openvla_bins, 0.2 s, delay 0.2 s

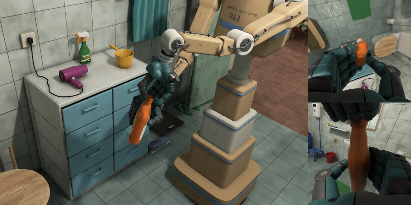R -58 72 1414, -36 50 -79, -90 -43 13, 54, tips 0 -46 180, 43 34 183, 14 34 183, -14 34 183, -43 34 183. L -13 -32 1330, -32 80 50, -79 6 -61, 30, tips 0 34 180, 43 -22 184, 14 -22 184, -14 -23 184, -43 -22 184. Camera 1792, 6 -83 -55

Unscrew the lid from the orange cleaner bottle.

128 128 128 128 128 128 63 128 128 128 128 128 128 128 128 128 128 128 128 128 128 128 127 128 128 138 104 113 25 128 128 128 128 128 128 128 128 128 128 128 128 128 128 128
